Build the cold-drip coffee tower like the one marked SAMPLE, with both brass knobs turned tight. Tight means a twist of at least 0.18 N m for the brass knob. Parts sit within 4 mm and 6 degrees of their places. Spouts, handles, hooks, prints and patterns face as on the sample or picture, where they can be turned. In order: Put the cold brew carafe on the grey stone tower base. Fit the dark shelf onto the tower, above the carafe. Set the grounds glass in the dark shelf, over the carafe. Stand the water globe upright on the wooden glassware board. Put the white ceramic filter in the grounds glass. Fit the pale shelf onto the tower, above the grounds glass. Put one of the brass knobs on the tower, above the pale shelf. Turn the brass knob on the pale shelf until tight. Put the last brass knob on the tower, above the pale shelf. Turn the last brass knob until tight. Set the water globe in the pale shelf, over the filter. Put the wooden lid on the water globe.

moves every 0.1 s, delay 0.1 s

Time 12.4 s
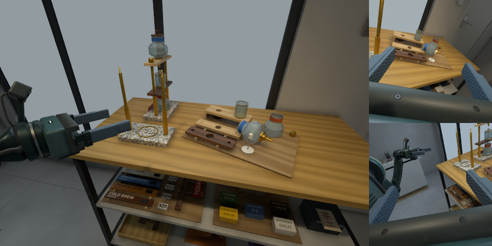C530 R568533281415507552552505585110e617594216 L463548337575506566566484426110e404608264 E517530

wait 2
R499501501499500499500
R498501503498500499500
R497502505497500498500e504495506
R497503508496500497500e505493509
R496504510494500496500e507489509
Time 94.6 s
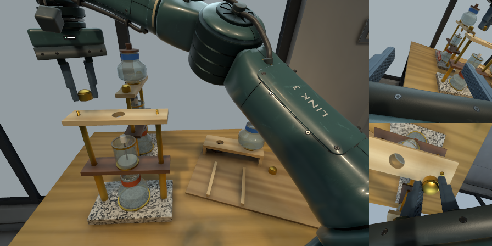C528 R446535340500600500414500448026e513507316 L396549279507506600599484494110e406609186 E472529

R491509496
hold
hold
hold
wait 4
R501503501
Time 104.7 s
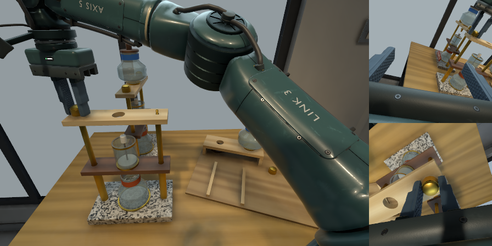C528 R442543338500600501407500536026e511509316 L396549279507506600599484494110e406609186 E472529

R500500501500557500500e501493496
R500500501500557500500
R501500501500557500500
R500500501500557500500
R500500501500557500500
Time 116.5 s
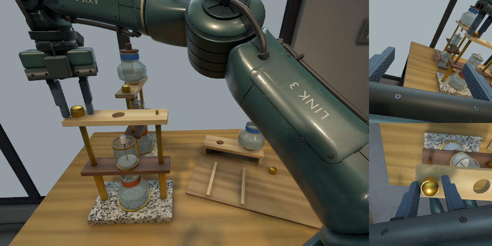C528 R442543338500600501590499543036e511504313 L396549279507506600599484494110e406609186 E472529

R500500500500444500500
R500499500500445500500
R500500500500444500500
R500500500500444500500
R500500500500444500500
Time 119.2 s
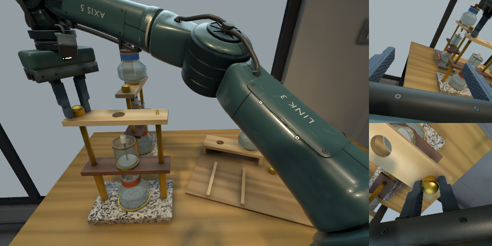C528 R442543338500600501443501418026e511512318 L396549279507506600599484494110e406609186 E472529

hold
R501500500500523500500e501495498
R501500500500545500500
R501500500500555500500
R501500500500556500500
R501500500500558500500
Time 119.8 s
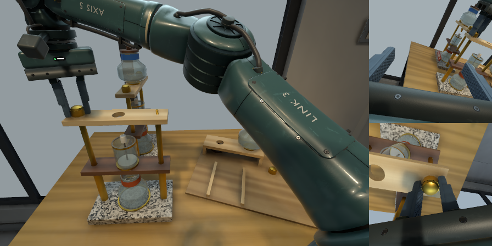C528 R442543338500600501406500465026e511510317 L396549279507506600599484494110e406609186 E472529

R501500500500558500500
R501500500500557500500
R500500500500556500500
R500500500500556500500e501494496
R500500500500557500500
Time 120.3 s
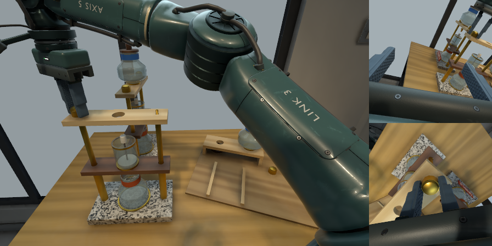C528 R442543338500600501421500562026e511509316 L396549279507506600599484494110e406609186 E472529

R500500500500556500500
R500500500500556500500
R500500501500557500500
R500500501500557500500
R500500501501556500500
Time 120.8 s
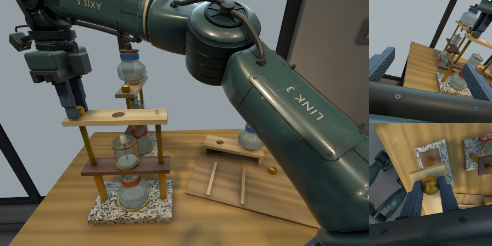C528 R442543338500600501501499600026e511507315 L396549279507506600599484494110e406609186 E472529

R500500501501556500500e501492495
R500500501501556500500
R500500501501557500500
R500500501500557500500
R500500501500555500500
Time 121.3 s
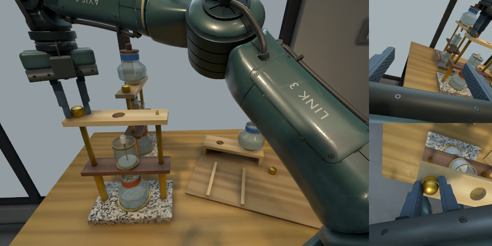C528 R442543338500600501590500543026e511504313 L396549279507506600599484494110e406609186 E472529

R500500501501556500500
R501500501501557500500
R501500501500556500500e498494493
R501500501500556500500
R501500501500556500500
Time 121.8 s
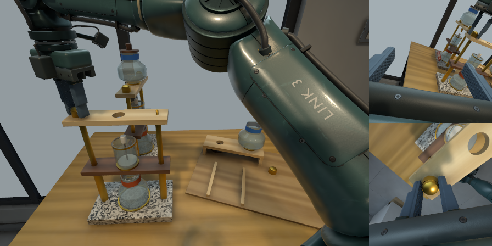C528 R442543338500600501584501446026e511501310 L396549279507506600599484494110e406609186 E472529

R501500501500556500500
R501500501500557499500
R501500501500553499500
R501500501500534499500
hold
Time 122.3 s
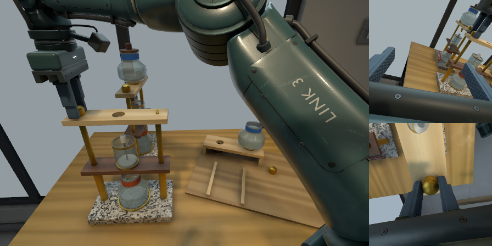C528 R442543338500600501510501400026e510499307 L396548279507506600599484494110e406609186 E472529

R501500501500502500500
hold
hold
R501500501500499500510
hold
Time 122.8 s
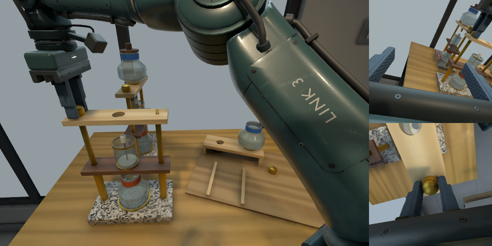C528 R442543338500600501498501400026e510498307 L396549279507506600599484494110e406609186 E472529

hold
hold
R500500499500496500500
R500500500500479500500
R500500500500459500500
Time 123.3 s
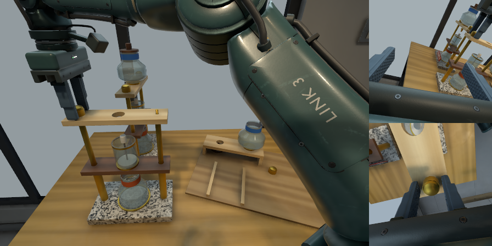C528 R442543338500600501504501400036e510498307 L396549279507506600599484494110e405609186 E472529

R500500500500448500500e501502504
R500500500500447500500
R500500500500447500500
R500500500500446500500
R500500500500446500500
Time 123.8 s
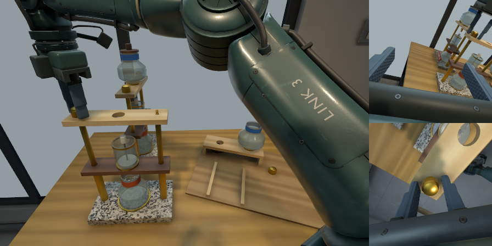C528 R442543338500600501582500443036e511500309 L396549279507506600599484494110e406609186 E472529

R500500500500446500500
R500500500500447500500
R500500500500447500500
R500500500500446500500
R500500500500446500500e501502502
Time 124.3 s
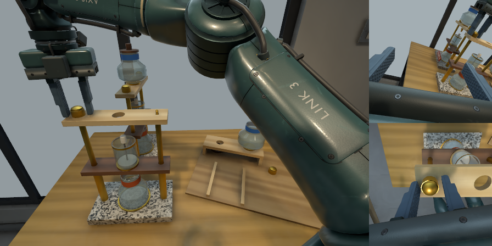C528 R442543338500600501593500536036e511503312 L396549279507506600599484494110e406609186 E472529

R500500500500447500500
R500500500500446500500
R500501500500446500500
R500500500500447500500
R500500500500446500500
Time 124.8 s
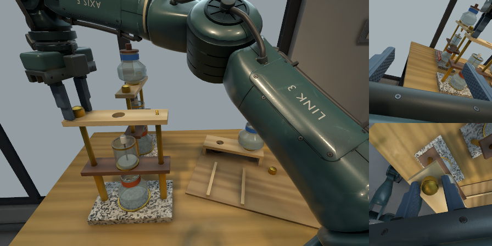C528 R442543338500600501523499597036e511506314 L396549279507506600599484494110e406609186 E472529

R500500500500446500500
R500500500500446500500
R500500500500447500500
R500500500500446500500
R500500500500447500500e500502501
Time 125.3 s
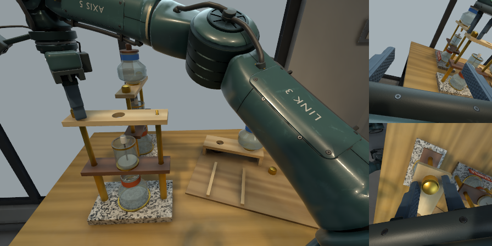C528 R442543338500600501440499580036e512508316 L396549279507506600599484494110e406609186 E472529

R500500500500447500500
R500500500500447499500
R500500500500446499500
R499500500500446500500
R500500500500446500500
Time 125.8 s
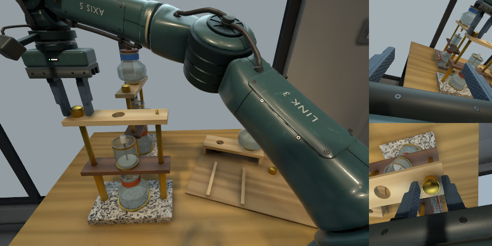C528 R442543338500600501401500486036e511510317 L396549279507506600599484494110e406609186 E472529

R500500500500450500500
R500500500500468500500
R500500500500488500500
hold
R500500500500500500492
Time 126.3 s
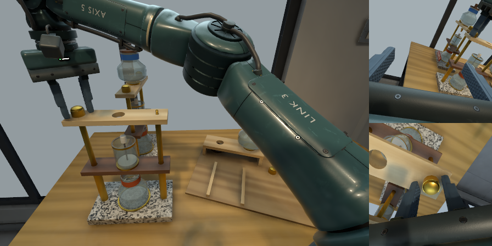C528 R442543338500600501425500434036e511512318 L396549279507506600599484494110e406609186 E472529

hold
hold
R500500500500500500492
hold
hold
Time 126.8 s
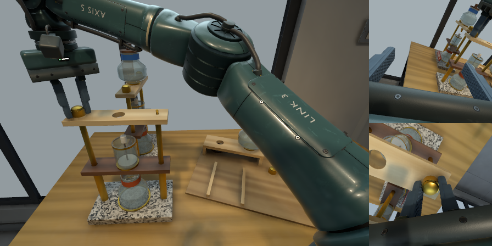C528 R442543338500600501425500434026e511512318 L396549279507506600599484494110e406609186 E472529

hold
R501500501500500500492
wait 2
R501500501500523500500
R501500501500545500500e500493497
R501500500500555500500
R501500500500557500500
R501500500500557500500
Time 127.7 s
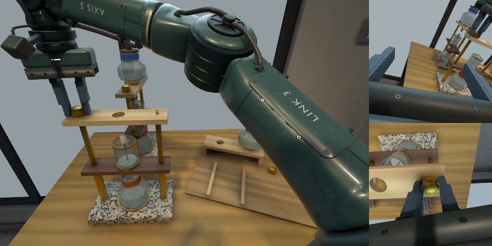C528 R442543338500600501402500478026e511510317 L396549279507506600599484494110e406609186 E472529

R501500500500556500500
R500500501500556500500
R500500501500557500500
R500500501500557500500
R500500501500556500500
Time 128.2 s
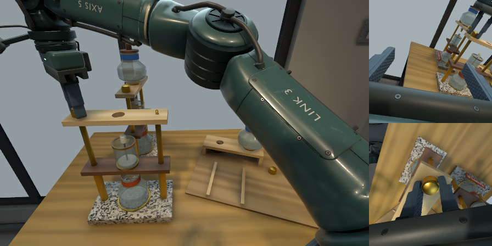C528 R442543338500600501437499578026e511508316 L396549279507506600599484494110e406609186 E472529

R500500501500557500500
R500500501500556500500e501493495
R500500501500557500500
R500500501500556500500
R500500501500556500500
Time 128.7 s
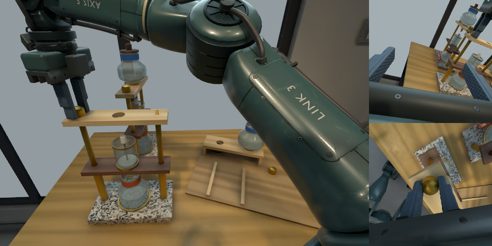C528 R442543338500600501533499594026e511506314 L396549279507506600599484494110e406609186 E472529

R500500501501557500500
R500500501501557500500
R501500501500553500500
R501500500500534500500
hold
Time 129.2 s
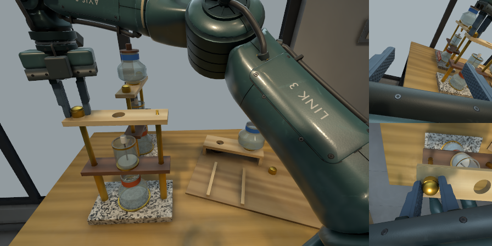C528 R442543338500600501596500528027e511504313 L396549279507506600599484494110e406609186 E472529

hold
hold
R501500501500501500512
hold
hold
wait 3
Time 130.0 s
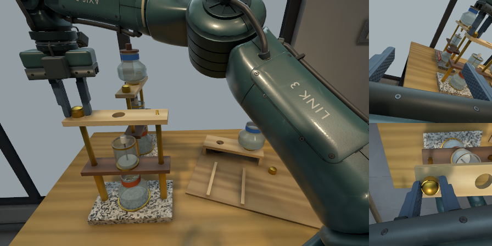C528 R442543339500600501597500523033e511503312 L396549279507506600599484494110e406609186 E472529

hold
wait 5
R499500499
hold
hold
hold
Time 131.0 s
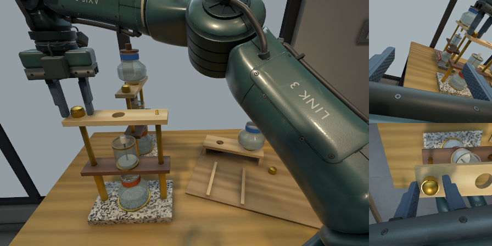C528 R442543338500600501597500522038e511503312 L396549279507506600599484494110e406609186 E472529

R501488500
R503476501
R512474505
R524480511
R537489518502500503500e542484511
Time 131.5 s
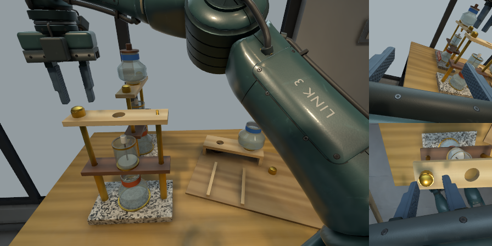C528 R446535340500600501597500522038e511502311 L396549279507506600599484494110e406609186 E472529

R545496522504500505510
R551503524507501507500
R551508524509502508500
R551513522511502508500
R550516520511502508500
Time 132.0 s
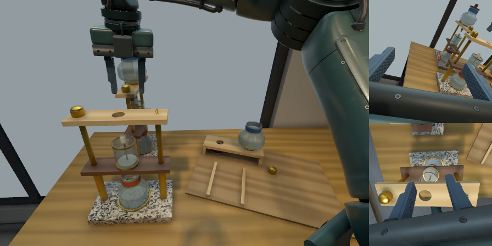C528 R470535351489599512597508521048e541495317 L396549279507506600599484494110e406609186 E472529

R549519518511503506500
R550522517511503505500e559512495
R551525514510503502500
R550526510508503500500
R551527509506504499500e546530496
